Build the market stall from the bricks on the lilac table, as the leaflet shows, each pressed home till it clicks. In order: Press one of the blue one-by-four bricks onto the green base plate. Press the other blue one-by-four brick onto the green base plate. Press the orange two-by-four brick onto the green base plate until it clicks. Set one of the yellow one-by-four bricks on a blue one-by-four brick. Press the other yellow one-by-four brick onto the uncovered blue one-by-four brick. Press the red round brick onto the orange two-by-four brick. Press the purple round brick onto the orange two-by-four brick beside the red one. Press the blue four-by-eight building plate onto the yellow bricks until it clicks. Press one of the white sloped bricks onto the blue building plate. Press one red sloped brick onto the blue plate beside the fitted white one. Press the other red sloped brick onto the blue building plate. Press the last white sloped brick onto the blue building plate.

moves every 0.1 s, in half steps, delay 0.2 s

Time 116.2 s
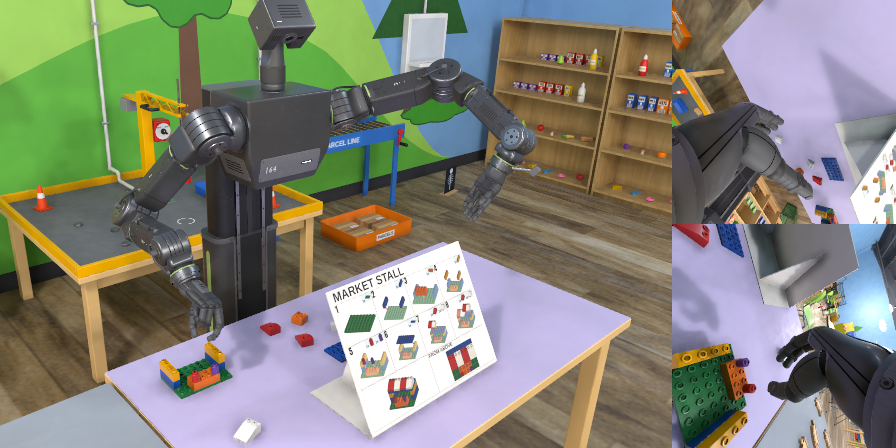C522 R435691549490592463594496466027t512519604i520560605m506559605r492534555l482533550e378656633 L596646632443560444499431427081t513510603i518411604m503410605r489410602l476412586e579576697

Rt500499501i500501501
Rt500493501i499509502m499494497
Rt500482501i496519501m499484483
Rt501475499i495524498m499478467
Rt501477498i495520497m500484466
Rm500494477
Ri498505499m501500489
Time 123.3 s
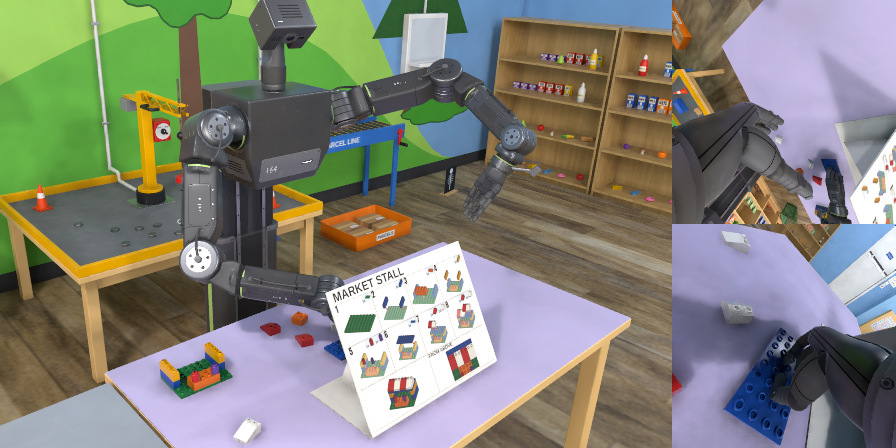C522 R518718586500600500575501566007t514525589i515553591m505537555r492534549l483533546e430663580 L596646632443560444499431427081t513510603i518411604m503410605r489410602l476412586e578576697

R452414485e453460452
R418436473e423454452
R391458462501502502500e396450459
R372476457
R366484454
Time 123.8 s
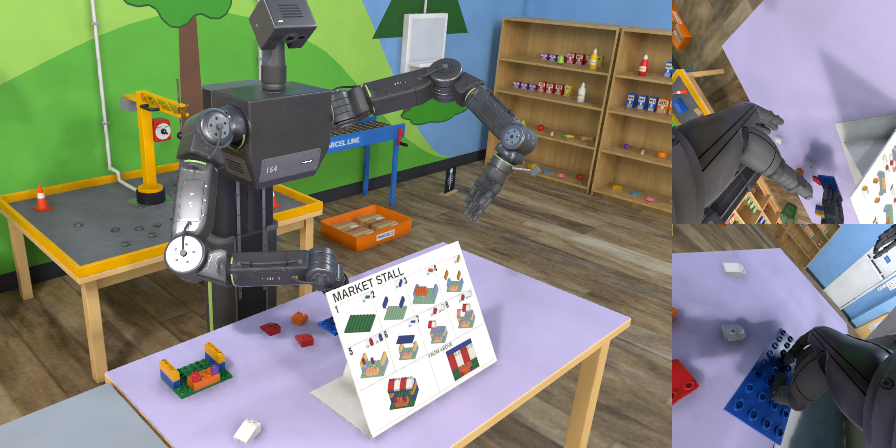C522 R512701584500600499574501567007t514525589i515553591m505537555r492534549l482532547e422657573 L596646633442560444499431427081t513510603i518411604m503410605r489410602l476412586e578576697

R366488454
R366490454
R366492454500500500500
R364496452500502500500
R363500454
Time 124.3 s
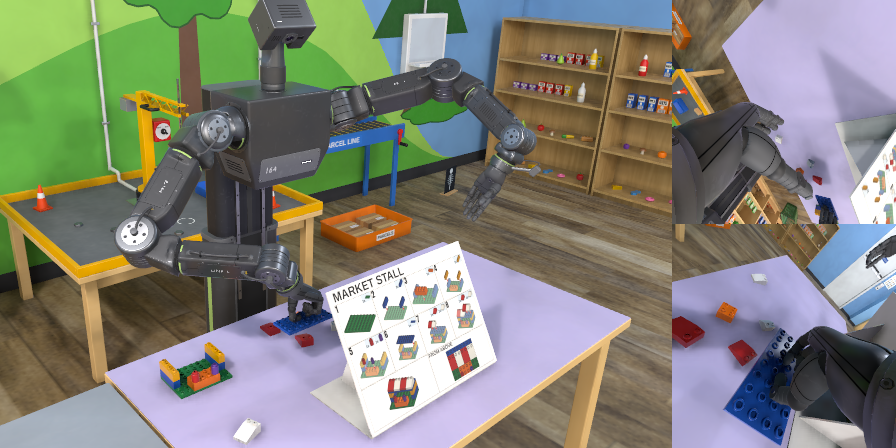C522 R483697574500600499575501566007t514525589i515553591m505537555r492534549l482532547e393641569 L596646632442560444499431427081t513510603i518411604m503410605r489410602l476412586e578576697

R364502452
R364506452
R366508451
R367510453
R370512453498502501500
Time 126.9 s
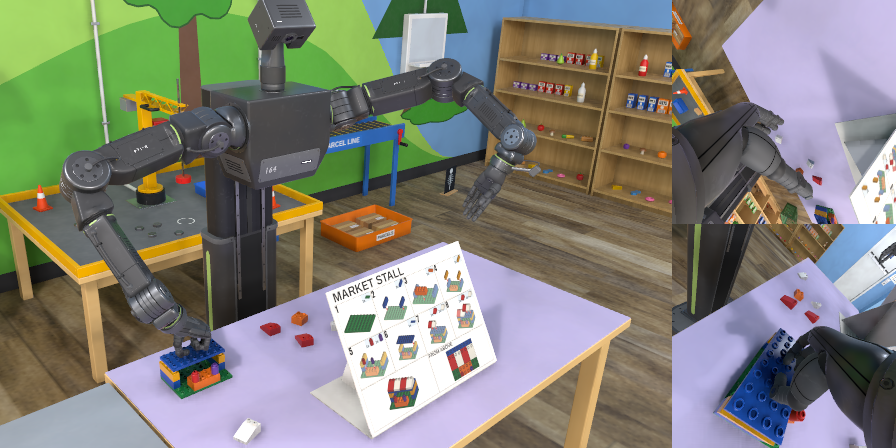C522 R427708555496600503575502567007t515526589i515553590m505537555r492534549l482532547e374612569 L596646632443560444499431427081t513510603i518411604m503410605r489410602l476412586e578576697

R498504501
R498504501
R500506503
R498510501
R498512501i500499500
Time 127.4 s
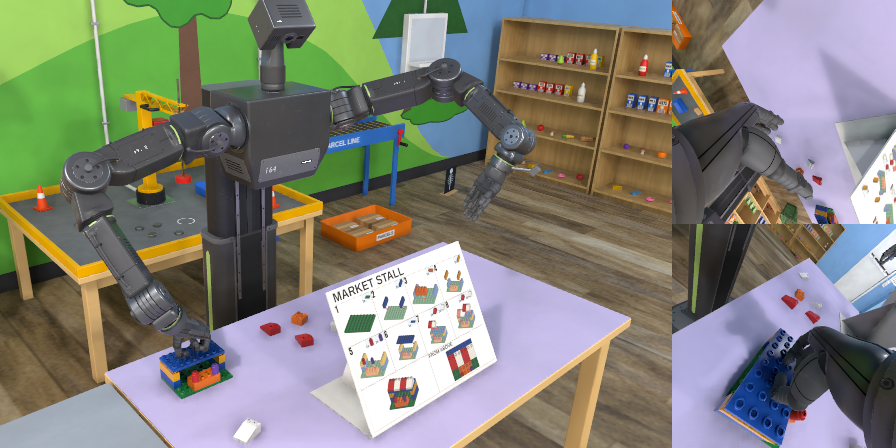C522 R427709554496600502574502567007t515526589i515553590m505537555r492534549l482532547e374612569 L595646632443560444499431427081t513510603i518411604m503410605r489410602l476412586e578576697

R498516501
R500520503
R500526503
R500532503501500502500
R498532501496500505500
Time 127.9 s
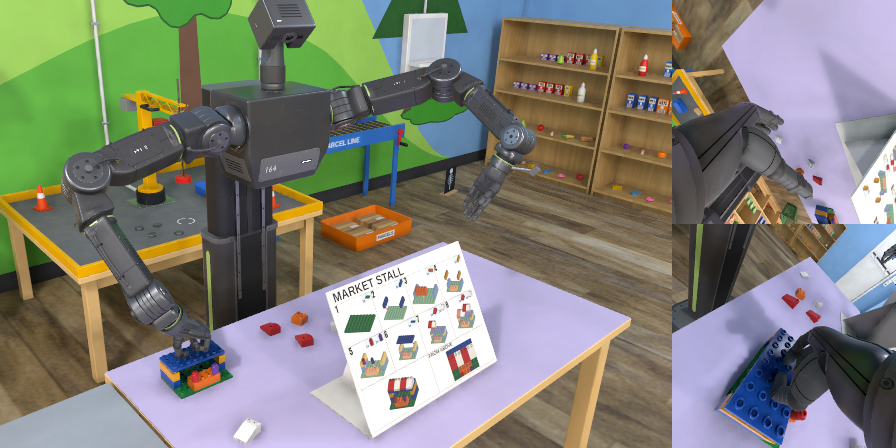C522 R427709554496600501574503567007t515526588i515553590m505537555r492534549l482532547e374613569 L596646633443560444499431428081t513510603i518411604m503410605r489410602l476412586e579576697

R498532501494500509500
R499502496502500499500
hold
hold
Ri500499500
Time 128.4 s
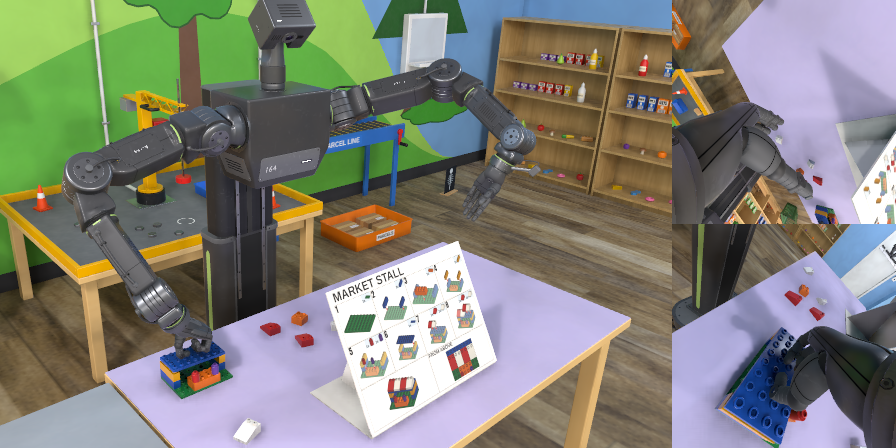C522 R427709554493600499574506567007t515526588i515554589m505537555r492534549l482532547e374613569 L596647633443560444499431428081t513510603i518411604m503410605r489410602l476412586e579576697

hold
R497502502
hold
R497500502
Rt500499500i500501500
hold
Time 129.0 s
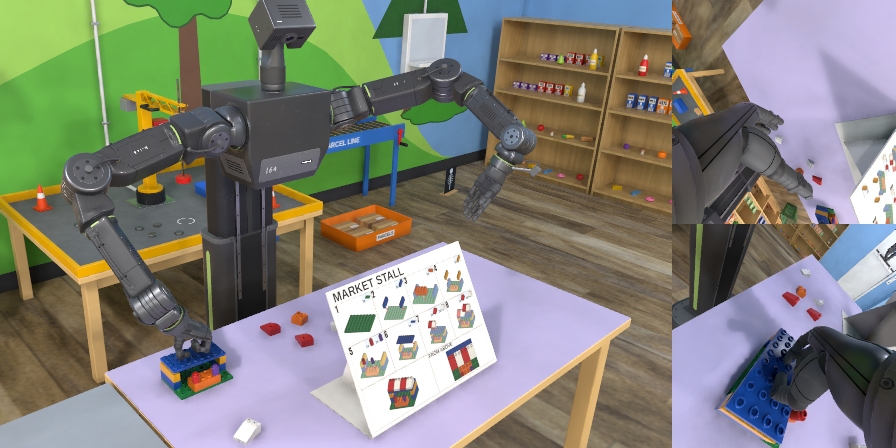C522 R427709554494600500574504567006t515527588i515554590m505537555r492534549l482532547e374613569 L596646632443560444499431427081t513510603i518411604m503410605r489410602l476412586e578576697

R498498504
R494488499
R488476494
R474474482
R459482468t500498501m500500502r500500502l500500501
R450492457i500500501m500500505
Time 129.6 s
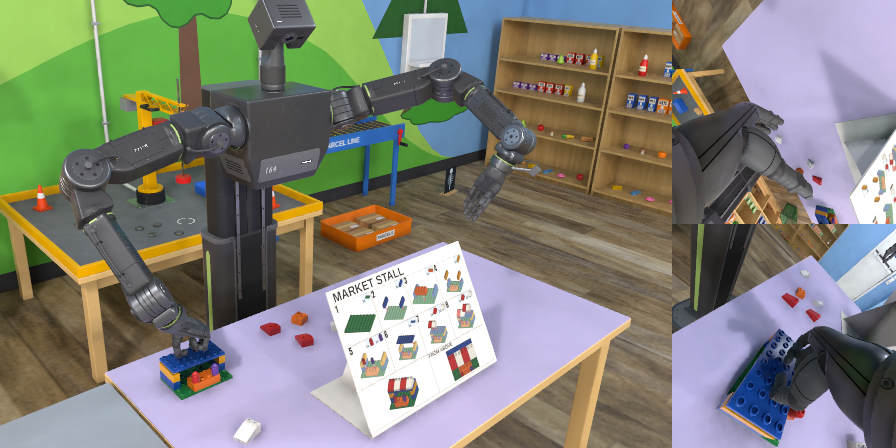C522 R426707553495600500574504567008t515526588i515555590m505537555r492534549l482532547e374611568 L595646632443560444499431427081t513510603i518411604m503410605r489410602l476412586e578576697

R444498454t500498502i500501501l500500501
R452508461m500500504r500500502l500500501
R466520473t500499501m500500503
R481526487l500500501
R492528496r499500502
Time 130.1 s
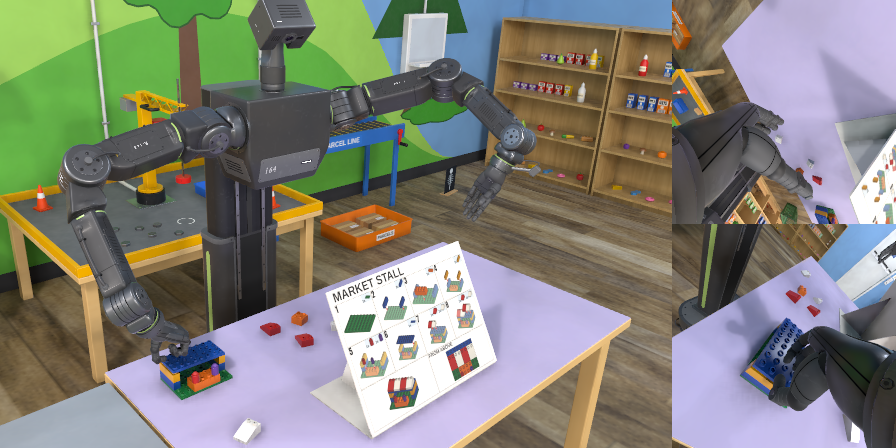C522 R417706545495600501574503567010t515524590i515556591m505537560r492534552l482532549e374608568 L595646632443560444499431427081t513510603i518411604m503410605r489410602l476412586e578576697

R496526501l500501501
R498526501i499501502
R496526501r500500502
Ri499503505
R494514499i498504506
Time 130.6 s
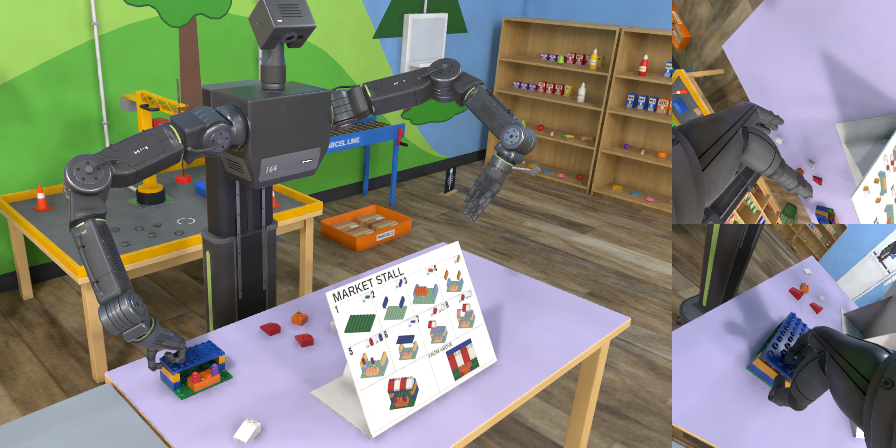C522 R416709544496600501574503567009t515523590i515554588m505537562r491534554l482533550e374614569 L596646633442560444499431428081t513510603i518411604m503410605r489410602l476412586e579576697

R494502499i498505507
R494490499i498505507
R494482499i498505506
R497484500
R500488503i499504503
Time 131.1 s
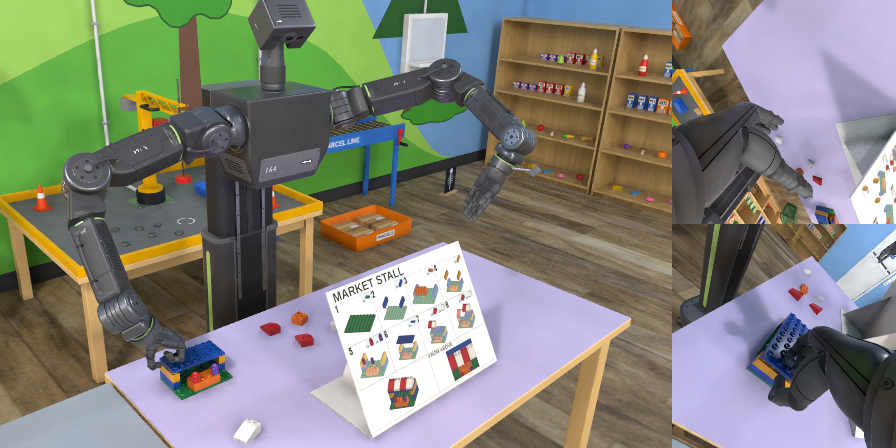C522 R415708544495600501574503567010t515523590i514555592m505537562r491534555l482533550e374613569 L596646632443560444499431427081t513510603i518411604m503410605r489410602l476412586e579576697

Ri500500499
Ri501498497
hold
hold
R500504500i500499499
R500510500
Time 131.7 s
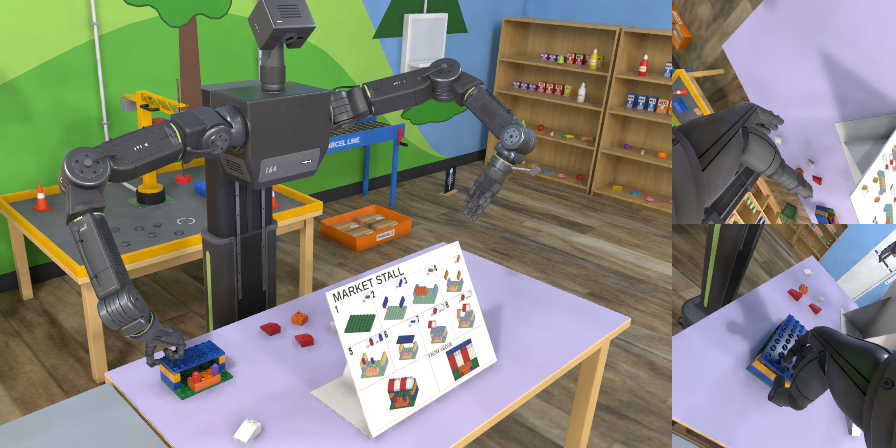C522 R415707544495600500574504567011t515523590i514557593m505537562r491534555l482533550e374609568 L596646632443560444499431427081t513510603i518411604m503410605r489410602l476412586e578576697

R500520500
R500524500
R500524503
R498526501
hold
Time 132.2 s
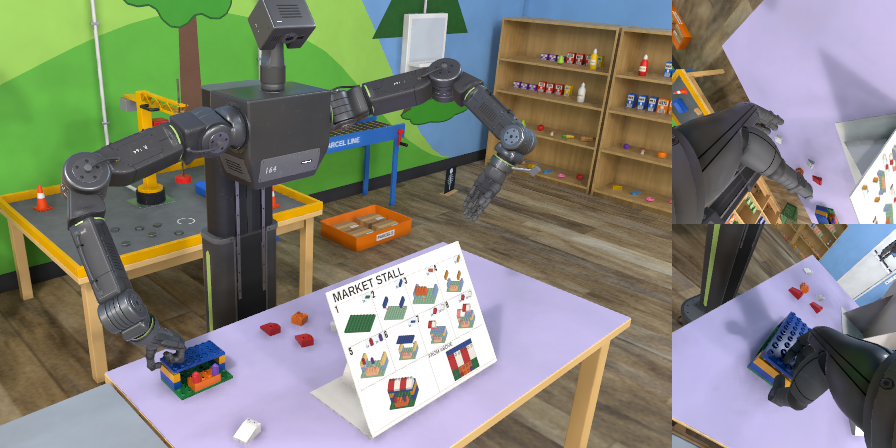C522 R415709543495600501574503567010t515523590i515555590m505537562r491534555l482533550e374613569 L595646632443560444499431427081t513510603i518411604m503410605r489410602l476412586e578576697

Ri499503504
R496510498i499504505
R494496499i498505506
R494486499i498506507
R497478500
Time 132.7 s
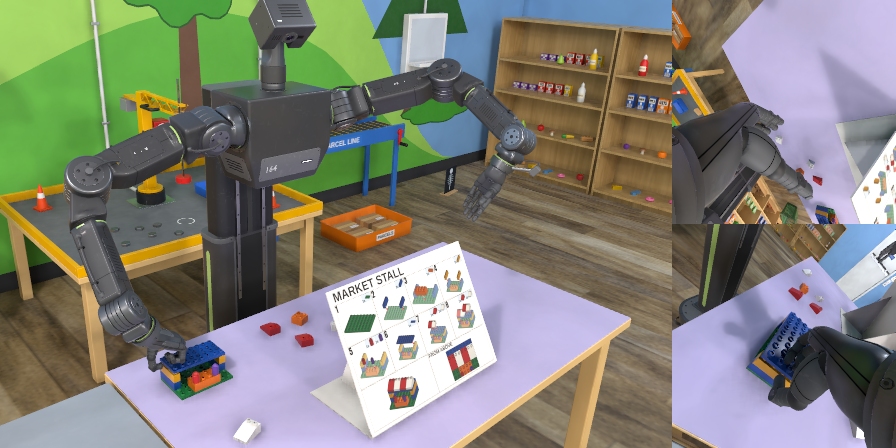C522 R416709544496600501574502567009t515523590i515553588m505537562r491534555l482533550e374615570 L596646633442560444499431428081t513510603i518411604m503410605r489410602l476412586e579576697

R498480501i498505504
hold
Ri501498498
Ri501497497
Ri501497497
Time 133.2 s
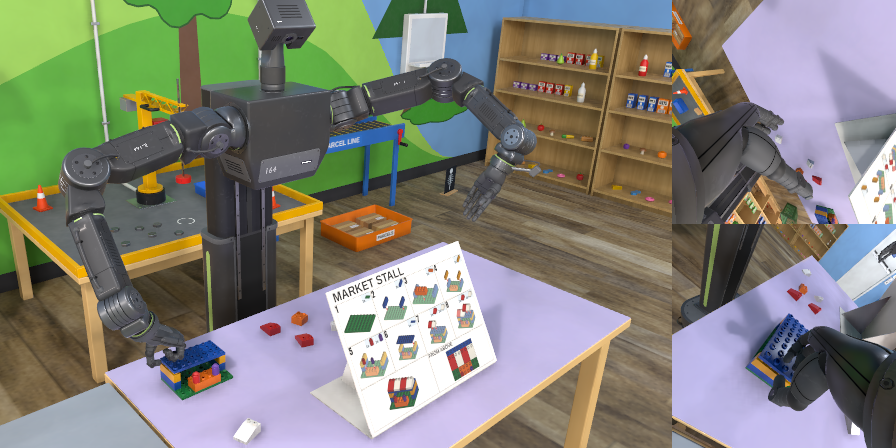C522 R415706543495600500574504567012t515523590i513559595m505537562r491534555l482533550e374610568 L596646632443560444499431427081t513510603i518411604m503410605r489410602l476412586e578576697

hold
R500504500
R501512502
R501520502
R500526503
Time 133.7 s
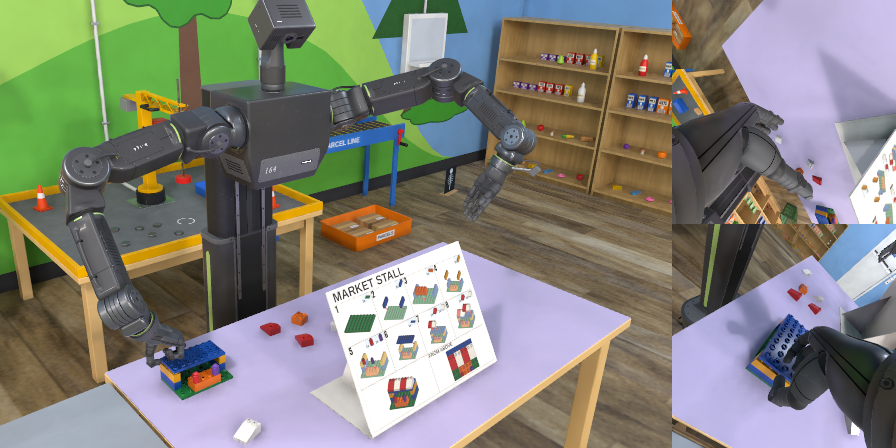C522 R415707543495600500574504567011t515523590i514556592m505537562r491534555l482533550e374610568 L596646632443560444499431427081t513510603i518411604m503410605r489410602l476412586e578576697

R498528501
R498528501
R497528500
R497528500i499503504
R494518499
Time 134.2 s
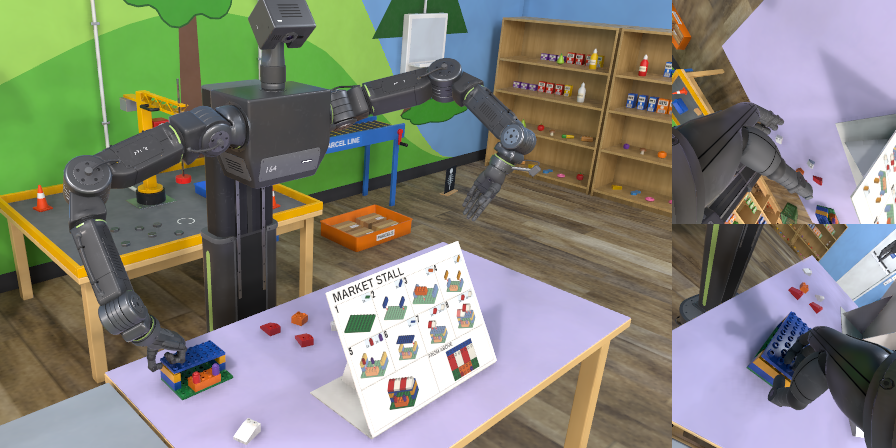C522 R416709544496600501574503567009t515523590i515553588m505537562r491534555l482533550e374615570 L596646633443560444499431428081t513510603i518411604m503410605r489410602l476412586e579576697

R493504497i498506507
R493492497 L496498495
R494482499i497507507
R497480500
hold
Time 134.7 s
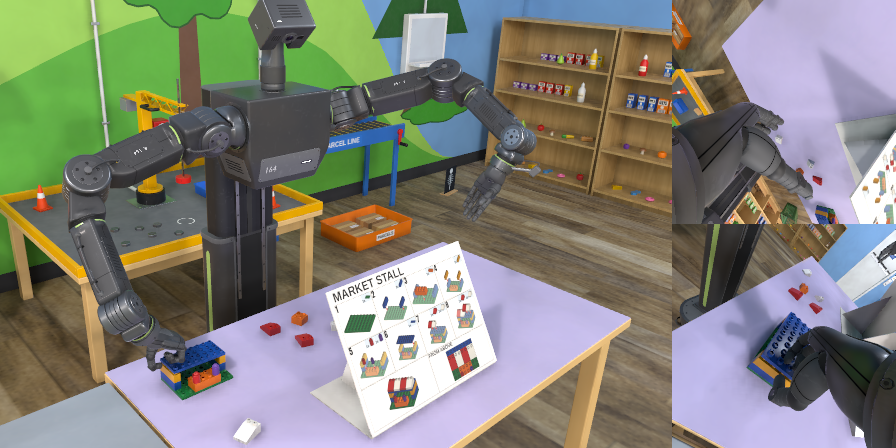C522 R416709543495600501574503567010t515523590i515555591m505537562r491534555l482533550e374614570 L596646632443560444499431427081t513510603i518411604m503410605r489410602l476412586e579576697

R500490503
Ri501498497
Ri501496496
hold
hold
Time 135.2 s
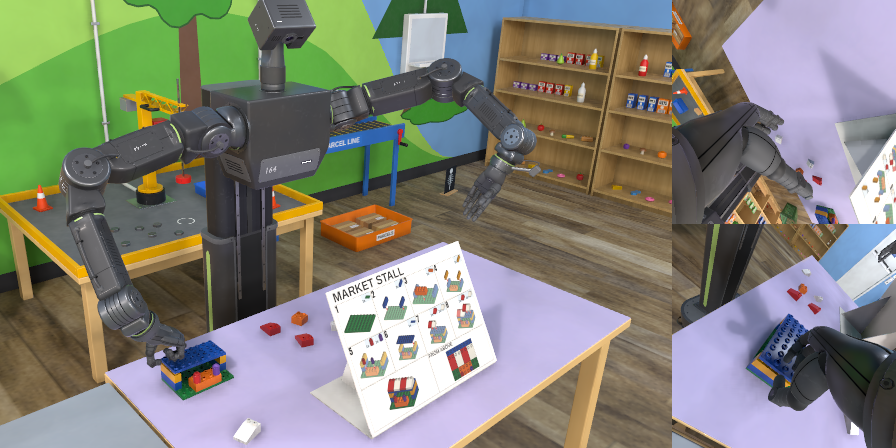C522 R415706543495600500574504567012t515523590i514558594m505537562r491534555l482533550e374610568 L596646632443560444499431427081t513510603i518411604m503410605r489410602l476412586e578576697

hold
hold
R498498504
hold
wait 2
R501506502
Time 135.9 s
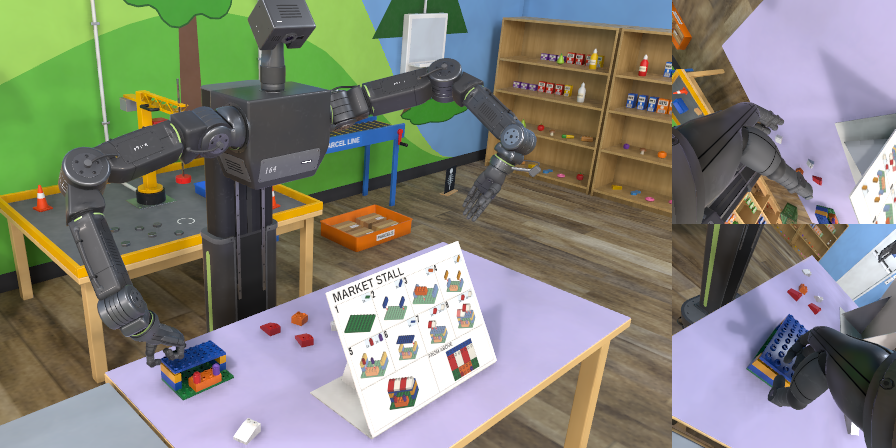C522 R415706543495600500574504567011t515523590i514556591m505537562r491534555l482533550e374610568 L595646632443560444499431427081t513510603i518411604m503410605r489410602l476412586e578576697

R503514500
R500524500
R500528500
R498528501
R498530501
R497530500i499502503
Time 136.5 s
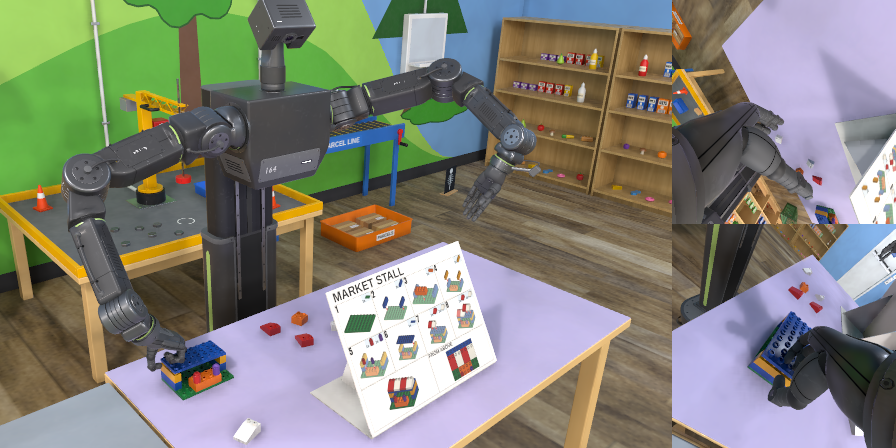C522 R416709543495600501574503567010t515523590i515555589m505537562r491534555l482533550e374615570 L595646633443560444499431427081t513510603i518411604m503410605r489410602l476412586e579576697

R496526498i499503505
R494512499
R493498497i498505507
R493486497i498506507
R494480499i498506506
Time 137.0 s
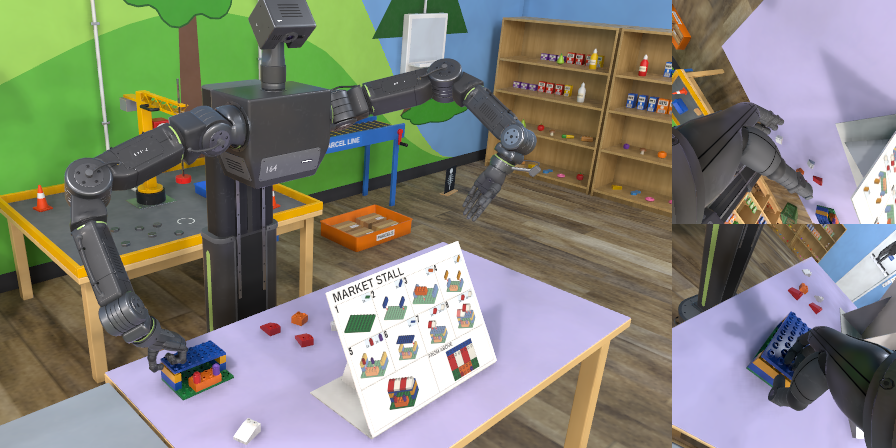C522 R416709543496600501574502568009t515523590i515553588m505537562r491534555l482533550e374617570 L596647633442560444499431428081t513510603i518411604m503410605r489410602l476412586e579576697

R498482501
hold
R500492503i501499498
Ri501497497
Ri501497497
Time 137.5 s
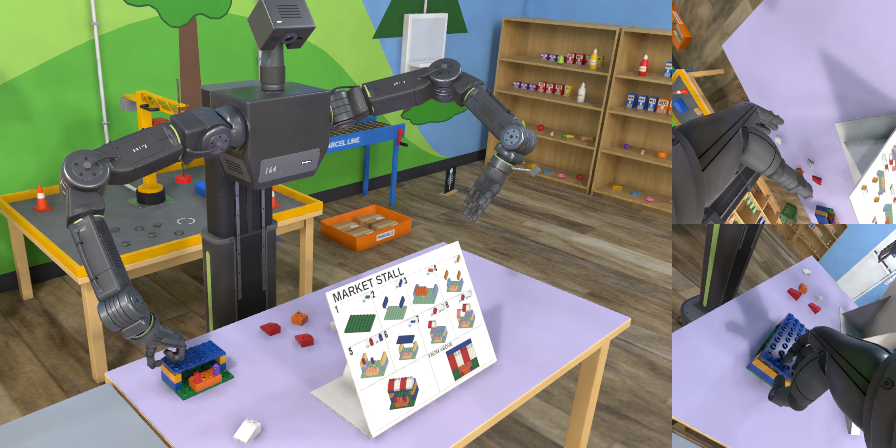C522 R416707543495600500574504567012t515523590i513559595m505537562r491534555l482533550e374611569 L596646632443560444499431427081t513510603i518411604m503410605r489410602l476412586e578576697

hold
R507496510
R521488522500500497500
R537486537499500496500
R550488548499500496500
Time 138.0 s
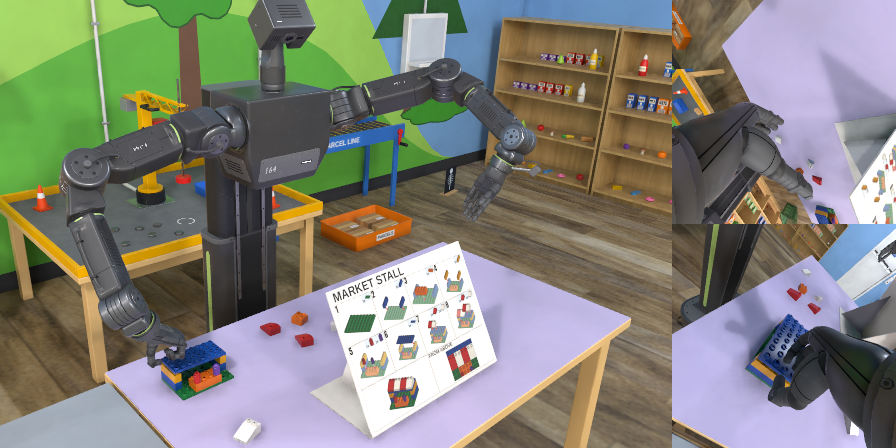C522 R416706543495600500574504567011t515523590i515556592m505537562r491534555l482533550e374610568 L595646632443560444499431427081t513510603i518411604m503410605r489410602l476412586e578576697

R557492555498502494500
R561494557500502493500
R554498550
R540508538501500494500
R524516522
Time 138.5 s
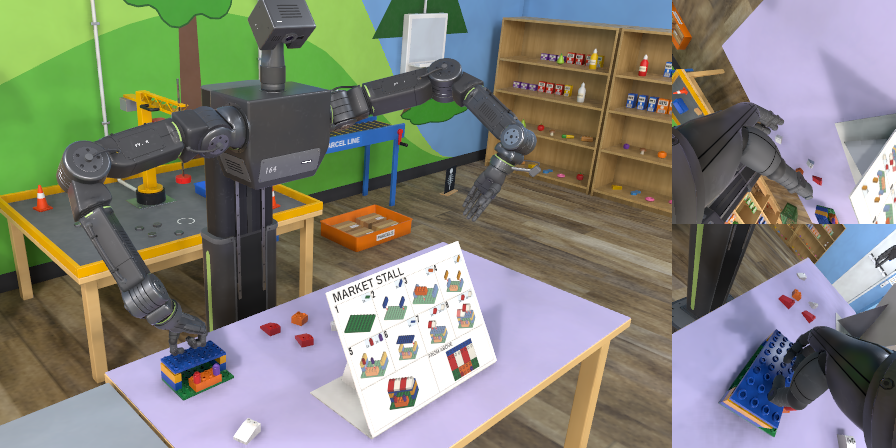C522 R427705553498600500574502567011t515523590i515556592m505537562r491534555l482533550e374606567 L596646632443560444499431427081t513510603i518411604m503410605r489410602l476412586e578576697

R511520512
R502522506
R500522503
R498522501
R498520501
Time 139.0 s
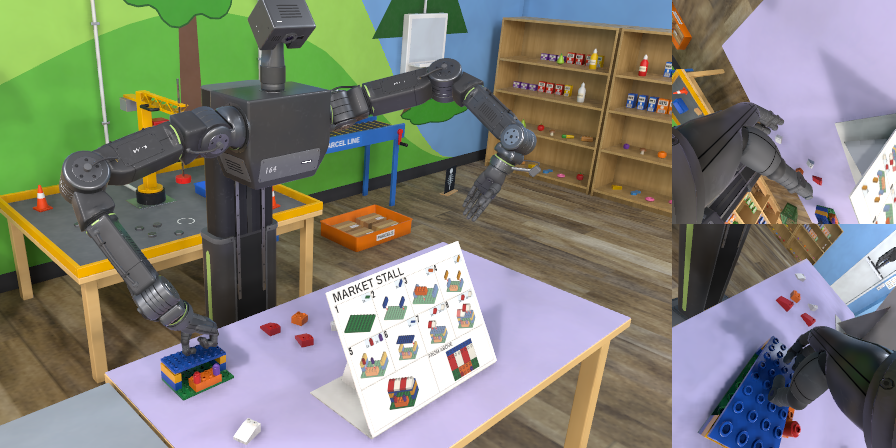C522 R431708557500600500574500567011t515523590i515556592m505537562r491534555l482533550e374612569 L595646632443560444499431427081t513510603i518411604m503410605r489410602l476412586e578576697

R497518502t499499501
R496518501
R496518498
R494518499
R493518497t499499503
R493518497i499500501
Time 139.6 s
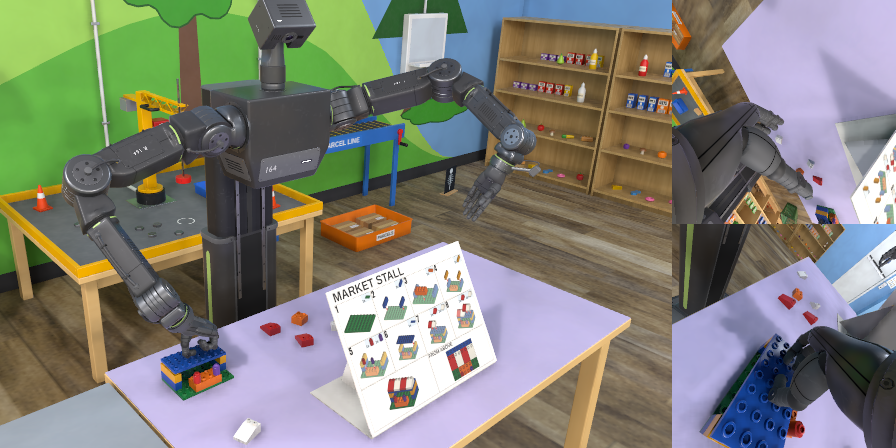C522 R431709556499600499574501567010t515524588i515556591m505537562r491534555l482533550e373615570 L596646633442560444499431428081t513510603i518411604m503410605r489410602l476412586e579576697

Rt499498504
Rt499497505
R496514498t499496505
R497506500t499496506
R498498501
R498488501t498495505
R498480501t498494504
R498474501
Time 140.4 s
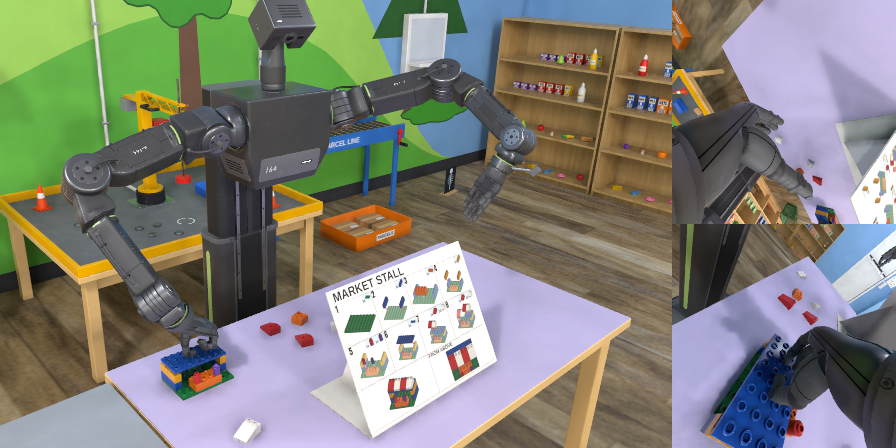C522 R431709556499600499574501567010t515524591i514556592m505537562r491534555l482533550e373614570 L596646633443560444499431427081t513510603i518411604m503410605r489410602l476412586e579576697

R500476503t500499499
Rt501502497
Rt501503496i500500499
hold
hold
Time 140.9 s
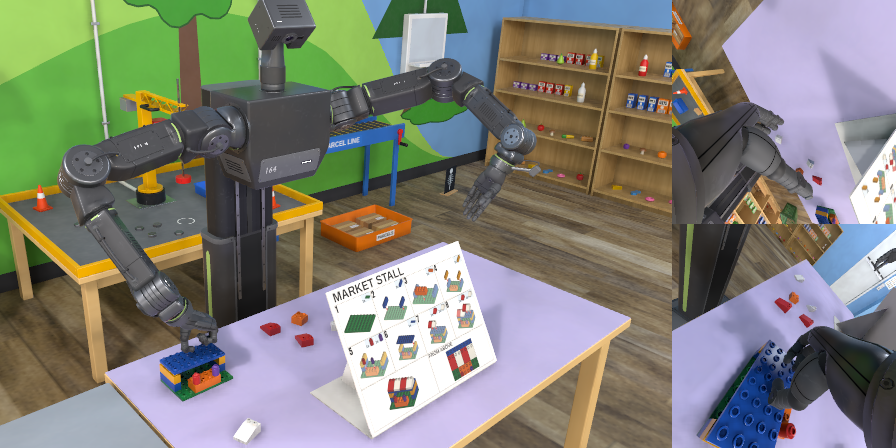C522 R431705556500600500574500567013t514521592i514556592m505537562r491534555l482533550e374608568 L596646632443560444499431427081t513510603i518411604m503410605r489410602l476412586e578576697

hold
R489492495501502492500t500497500i500504500
R481486487501502484500t499491501i499509500
R471488477504504475500t498487502i498514502
R465496469504504468500t499488502
R461502464505504462500
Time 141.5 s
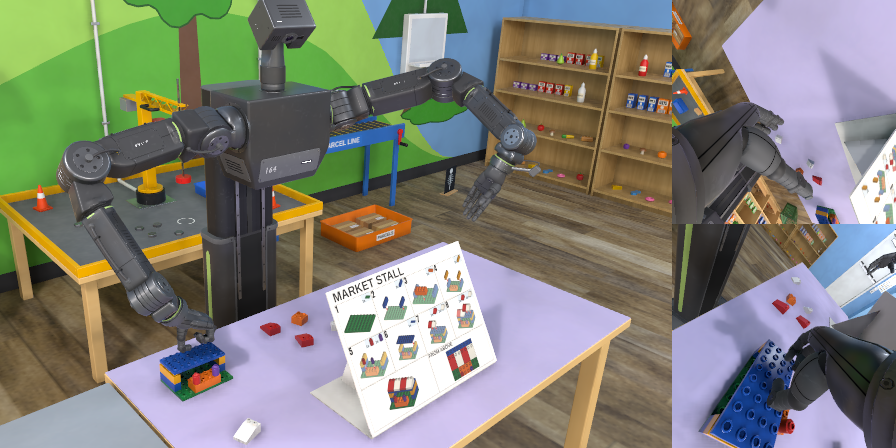C522 R430704555505600501575496566020t514517591i514562591m505537562r491534555l482533550e374606567 L596646632443560444499431427081t513510603i518411604m503410605r489410602l476412586e578576697

R460504465504504460500
R461504464502504459500t500499500
R462508468502502462500
R471516477500502473500e490580537
R481524487500500483500
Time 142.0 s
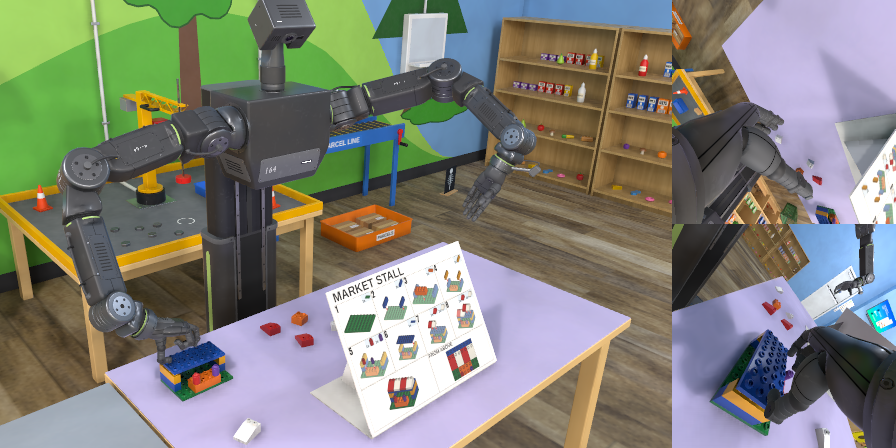C522 R422704547534594504572471564034t513507593i512571593m505537562r491534555l482533550e372613571 L595646632443560444499431427081t513510603i518411604m503410605r489410602l476412586e578576697

R492520496
R497512500
hold
hold
hold
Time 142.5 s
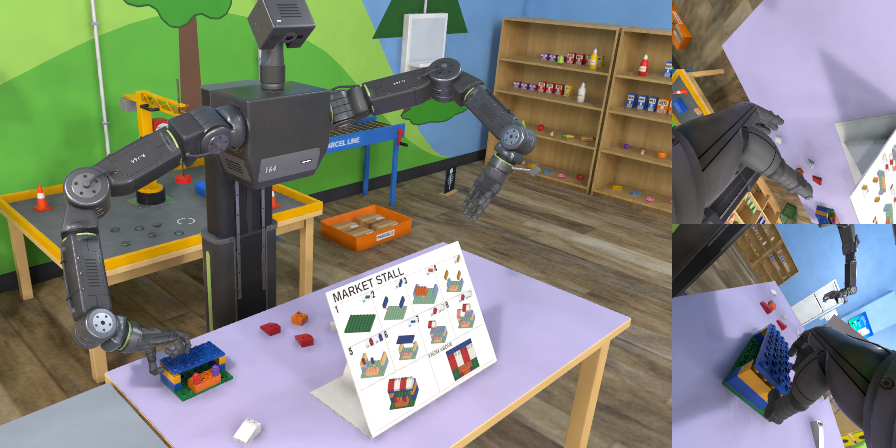C522 R420707545541591504569466564034t513507593i512571593m505537562r491534555l482533550e372622575 L595646632443560444499431427081t513510603i518411604m503410605r489410602l476412586e579576697

R499508506
R500514507
R500518507e502528513
R499516506e502530513
R500514503
R498512501
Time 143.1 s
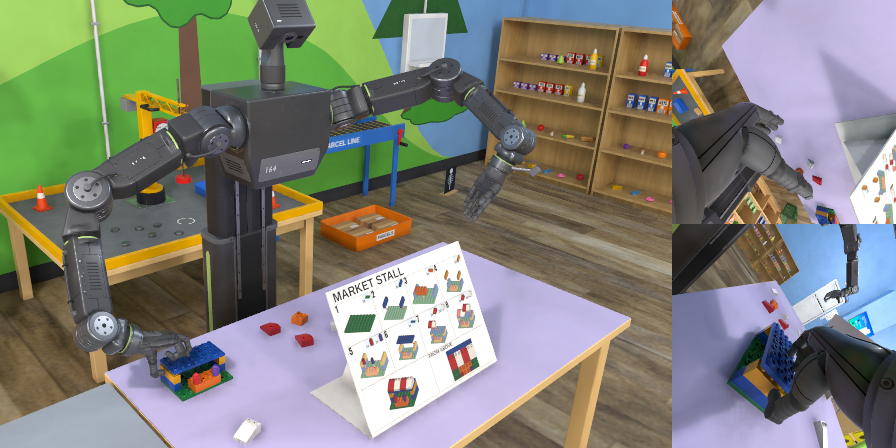C522 R420710546541591504569466564034t513507593i512571593m505537562r491534555l482533550e372625576 L595646632443560444499431427081t513510603i518411604m503410605r489410602l476412586e579576697

hold
R498506501
hold
hold
Rt500502499i501498500
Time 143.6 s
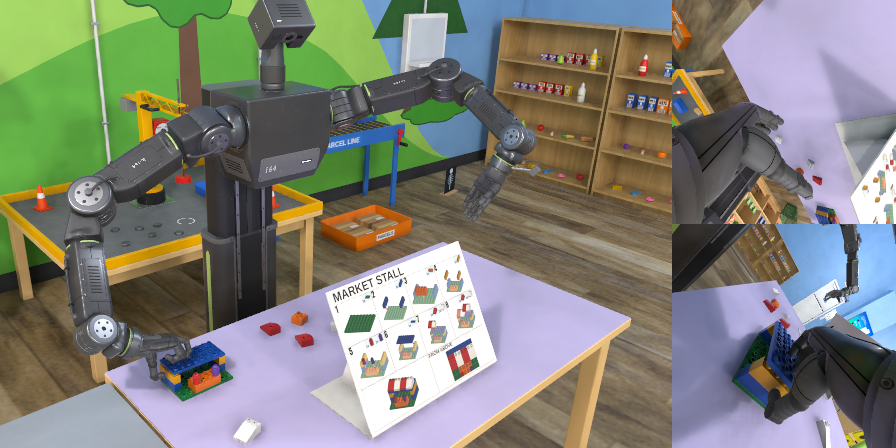C522 R420711546541591504569466563035t513507593i512572592m505537562r491534555l482533550e373628577 L595646632443560444499431427081t513510603i518411604m503410605r489410602l476412586e579576697

Rt500506499i501493500r500500499
Rt501511498i502487498m500500497r500500497l501500498
Rt501516497i503482496
Rt501514497i503482495l501500498
Rt501515496i502484496m500500497r500500498l501500498
Rt500498499i500500501m500500503r500500502l500500502
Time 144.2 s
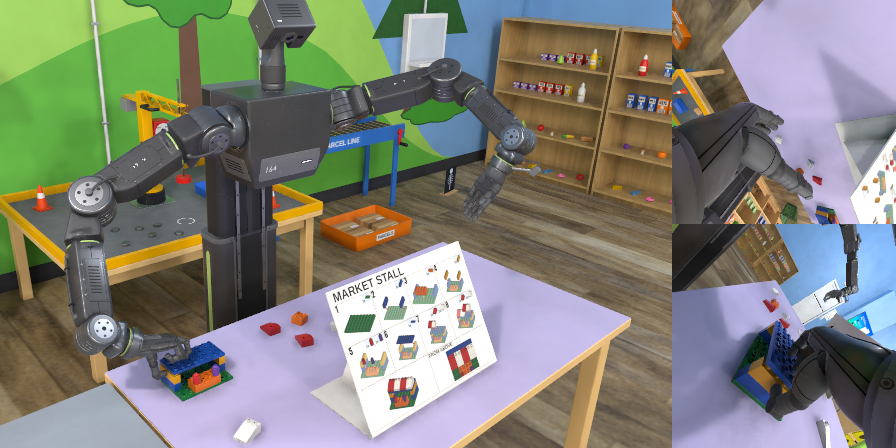C522 R420711546541591504569466563026t513514591i513567591m505537559r492534553l482533548e373628577 L596646633443560444499431427081t513510603i518411604m503410605r489410602l476412586e579576697

R501506502r500500502l500500501
Rt501497499
Rr500500502l500500501
R498508501t500499500
Ri500499502r500500501
R500512503
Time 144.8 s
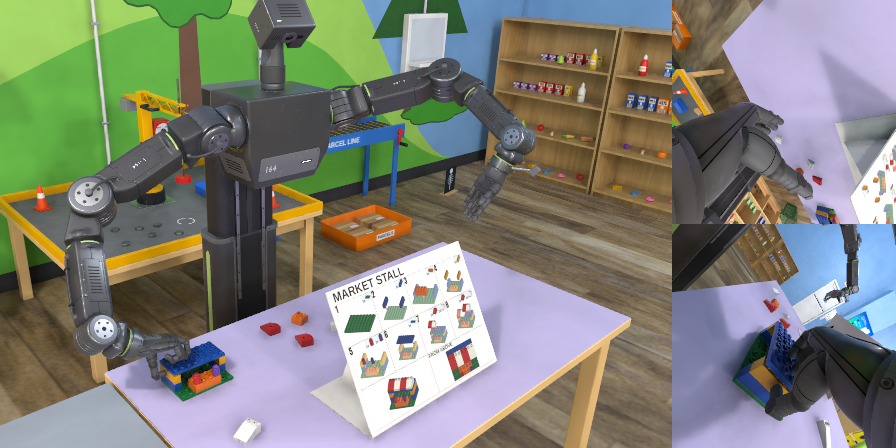C522 R420711546541591504569466563028t513511590i513567590m505537562r492534555l482533549e373628577 L595646632443560444499431427081t513510603i518411604m503410605r489410602l476412586e579576697

R500514503t500501500
R500518503i500498503
R500520503
R500518503
Ri500498504
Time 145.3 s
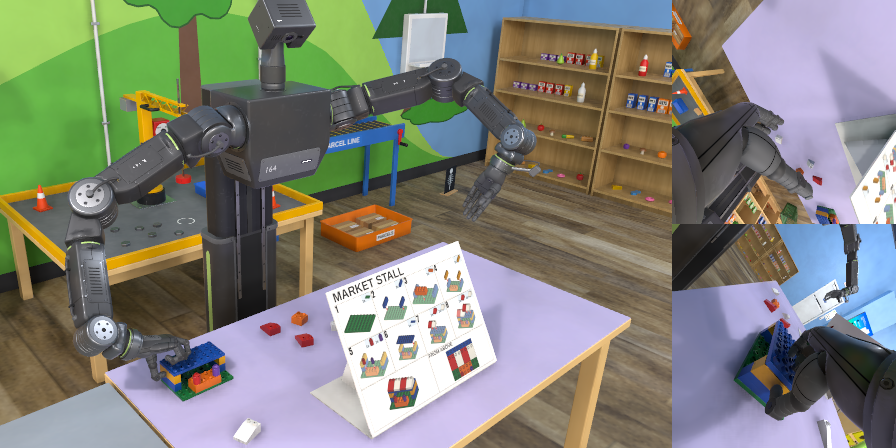C522 R420712546542591505569465563028t513512591i513568590m505537562r492534556l482533550e374629577 L596646633443560444499431427081t513510603i518411604m503410605r489410602l476412586e579576697

R500518503
Ri500497504
Ri500497505
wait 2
R500512503t499495502i499502507
R500506503t500495502i499503508
R501502502i499504508
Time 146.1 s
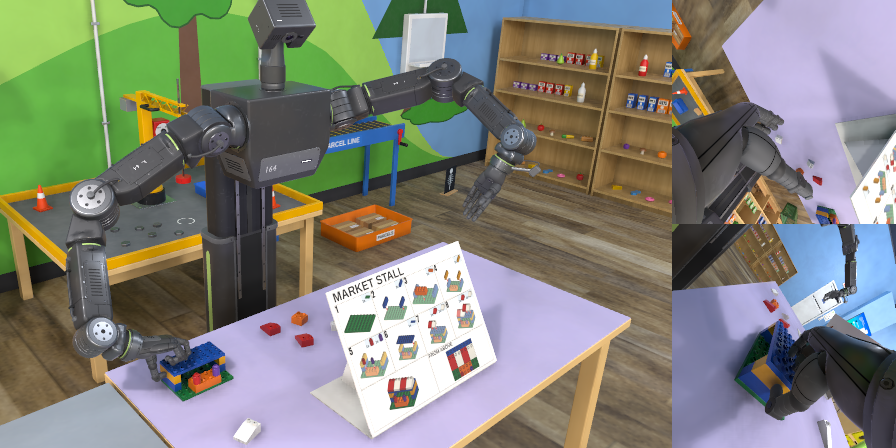C522 R420712546542590505569464563028t513512591i513568590m505537562r492534556l482533550e374630577 L596646633443560444499431427081t513510603i518411604m503410605r489410602l476412586e579576697

R502500503i500505506
R504498502
R501490502
R500468503500504503500i501499500e483466500
R501446502500510503500i501498498e472450506
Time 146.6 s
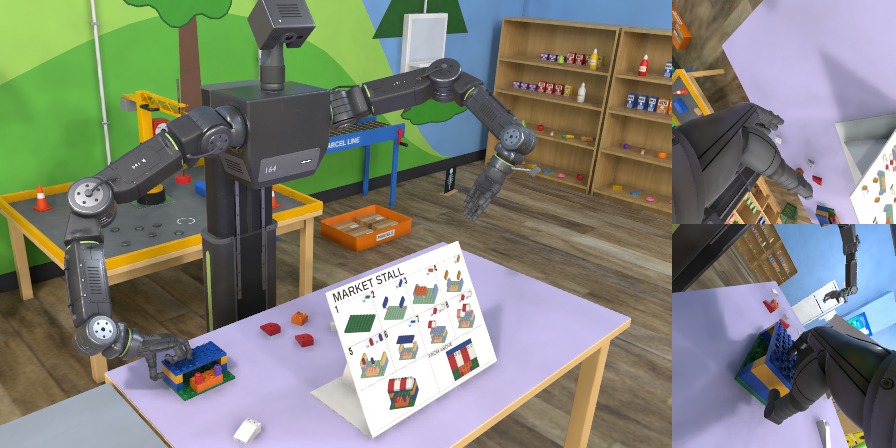C522 R420711546542591505569465563036t513507592i512574598m505537562r492534556l482533550e373628577 L596646632443560444499431427081t513510603i518411604m503410605r489410602l476412586e579576697

R506442498502522506500t499500500i500498496e466450517
R511450495504532509500e465466530
R516464491507542510500e468490541
R515476489507546510500i500500499e469506552
R515484489509548509500e474520556
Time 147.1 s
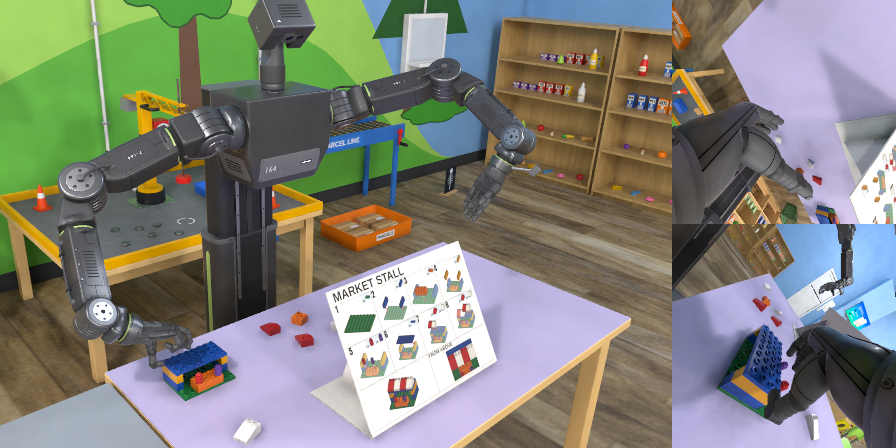C522 R421703545538592501576468556034t513507593i513571595m505537562r492534556l482533550e368620579 L595646632443560444499431427081t513510603i518411604m503410605r489410602l476412586e579576697

R515490489509548509500e478526555
R515492489509550509500e483528554
R516494488509550509500e486528549
R516494488510548507500e491528546
R516494488510548507500e494526539
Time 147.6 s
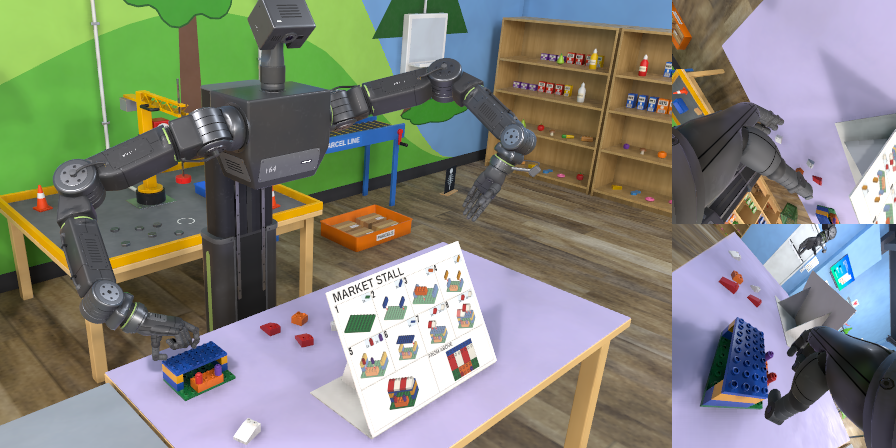C522 R424700542531595495592471525034t512507593i513571594m505537562r492534556l482533550e362623590 L595646632443560444499431427081t513510603i518411604m503410605r489410602l476412586e579576697

R515494487511548505500
R516496488511548505500e494502519
R516494488512548503500e495500514
R516494488512548503500e497502512
R515494487514548502500e497502510
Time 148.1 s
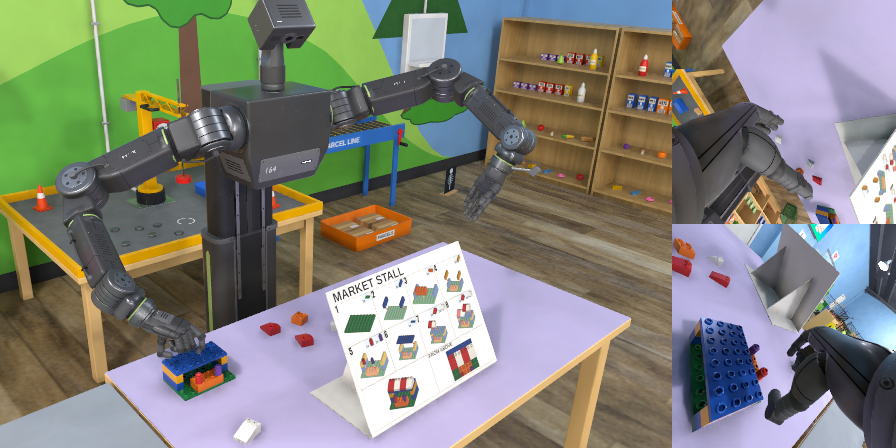C522 R427699539523597493597476490034t512507593i513571594m505537562r492534556l482533550e361627597 L595646632443560444499431427081t513510603i518411604m503410605r489410602l476412586e579576697

R515496487514548502500e498498504
R515496487513548501500e499496498
R516494488512548499500e502502499
R518494487512548499500e505524514
R518494487513548498500e513546525
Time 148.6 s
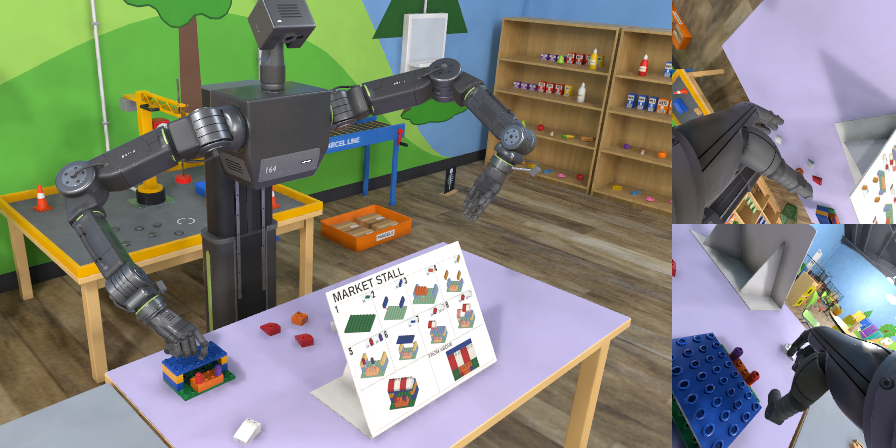C522 R430698536519598496588481456034t512507593i513571594m505537562r492534556l482533550e360627599 L595646632443560444499431427081t513510603i518411604m503410605r489410602l476412586e579576697

R517494485513548498500e520562535
R517494485512548496500
R515496484512548496500
R515496484513548493500
R518498484513546493500e540566525
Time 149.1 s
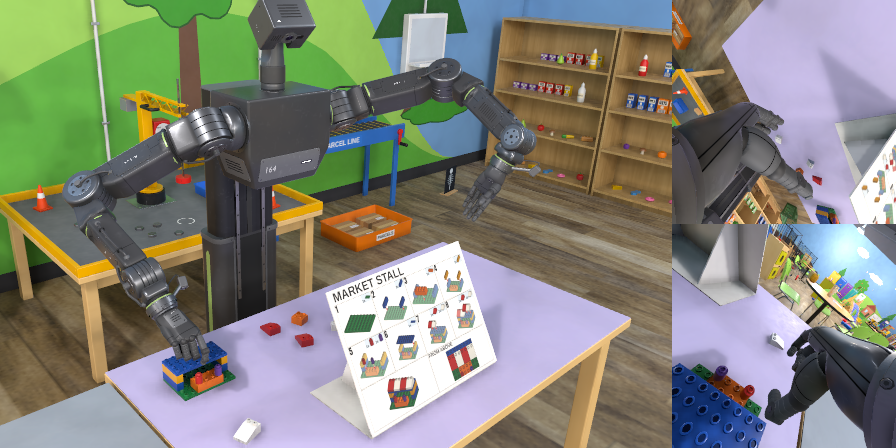C522 R434697533519598498568486428034t512507593i513571594m505537562r492534556l482533550e363635603 L595646632443560444499431427081t513510603i518411604m503410605r489410602l476412586e579576697

R518498484513546493500e544562520
R518498484510546493500e549560516
R519496482510546493500e554562517
R519498482509546491500
R522498482509544491500
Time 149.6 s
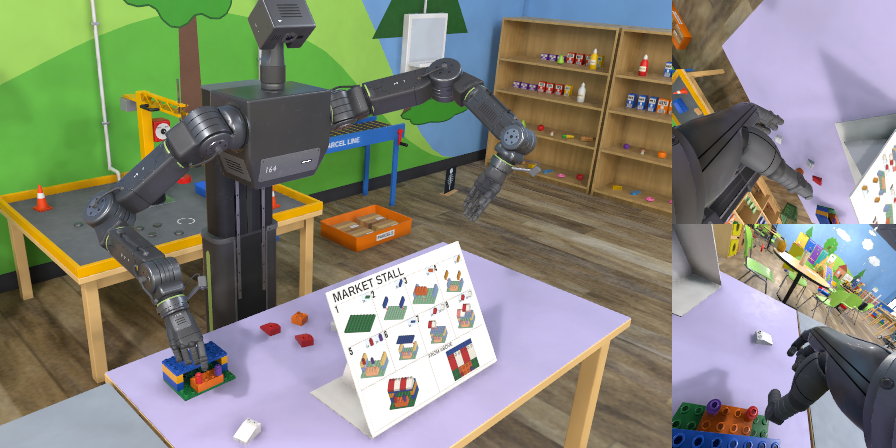C522 R438697530523597500540491409034t512507593i513571594m505537562r492534556l482533550e371649609 L596646632443560444499431427081t513510603i518411604m503410605r489410602l476412586e579576697

R523500481509544491500
R525498480507544490500
R526500478507544490500
R528500475506544488500
R532502472506544488500
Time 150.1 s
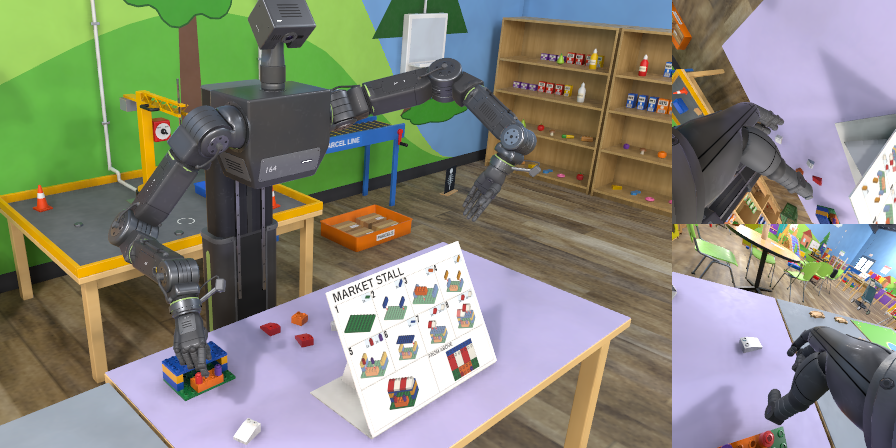C522 R442697526529596498508495400034t512507593i513571594m505537562r492534556l482533550e384661611 L596646632443560444499431427081t513510603i518411604m503410605r489410602l476412586e579576697

R535504467505544489500
R547508459503544488500
R557512449503544488500
R568518441501544487500
R573526437502540489500
